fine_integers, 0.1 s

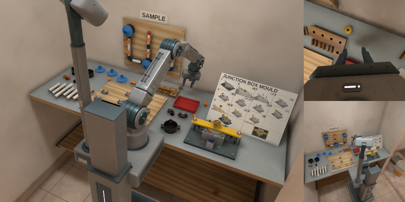R 703 -63 933, 13 21 -97, 44 -89 -14, 46. Base. Camera -770 -467 1868, 74 33 -58, 43 -90 4
70341,-6331,93269,-28768,-6492,-2537,4554,0,0,0

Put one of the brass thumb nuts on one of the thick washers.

73747,-3156,92047,-28286,-7436,-2714,4554,8,0,-3
